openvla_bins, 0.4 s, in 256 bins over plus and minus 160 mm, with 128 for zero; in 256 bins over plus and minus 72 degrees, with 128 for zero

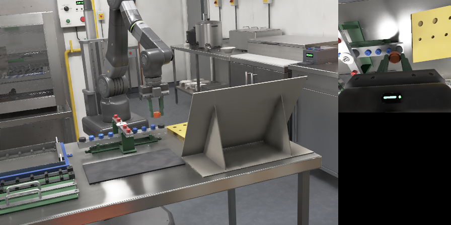R -51 4 1592, 9 96 26, 94 -17 30, 33. Base. Camera 524, -8 -96 -26

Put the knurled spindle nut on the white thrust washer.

63 124 104 128 128 128 0 128 128 128
